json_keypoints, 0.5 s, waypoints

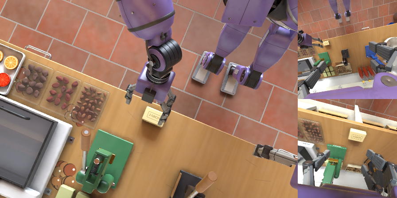R 466 -315 165, 50 0 -87, 0 100 1, 106. L 488 -2 526, 0 0 -100, 0 100 0, 128. Camera 533 -281 1124, -10 -4 -99, -38 92 0
{"right": {"points": [406.4, -315.5, 268.8, 466.3, -377.9, 164.5, 466.5, -252.0, 165.2]}, "left": {"points": [487.9, -1.8, 646.2, 488.1, 72.1, 526.1, 488.2, -75.9, 526.2]}}

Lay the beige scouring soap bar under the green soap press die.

{"right": {"points": [409.6, -279.3, 171.9, 482.8, -342.1, 76.8, 483.1, -216.2, 77.2]}, "left": {"points": [488.2, -2.0, 646.1, 488.2, 71.9, 526.0, 488.4, -76.1, 526.2]}}
